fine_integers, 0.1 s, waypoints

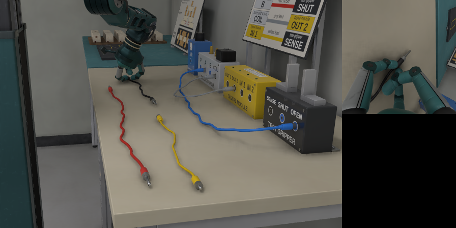R 241 419 837, 4 66 -75, 74 48 47, 18, tips 0 -12 146, -19 -11 99, -16 9 152. Base. Camera 65 -1067 1145, 21 93 -29, 98 -22 1
24103,41879,83726,-11201,-24750,-9649,1815,0,-1217,14613,-1866,-1077,9899,-1595,921,15210,0,0,0

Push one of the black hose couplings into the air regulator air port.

24046,41851,83570,-11213,-24745,-9591,0,0,-217,14413,-1846,-1124,9948,-754,455,14788,-1,0,4
